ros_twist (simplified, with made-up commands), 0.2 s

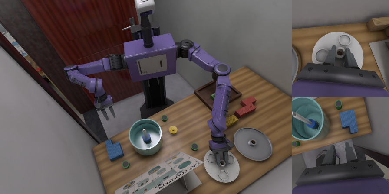R 448 -308 183, 39 9 -92, 23 -97 0, 32. L 775 247 48, 71 0 -71, -1 -100 -1, 30. Base. Camera 976 -56 983, -61 -3 -79, 14 98 -14

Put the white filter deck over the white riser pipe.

right_twist: {linear: {x: 0.000, y: 0.000, z: 0.000}, angular: {x: 0.00, y: 0.00, z: 0.00}}
right_gripper: {position: 0.032}
left_twist: {linear: {x: -0.189, y: 0.017, z: 0.121}, angular: {x: -0.02, y: 0.00, z: -0.57}}
left_gripper: {position: 0.025}
cmd_vel: {linear: {x: 0.000, y: 0.000}, angular: {z: 0.00}}
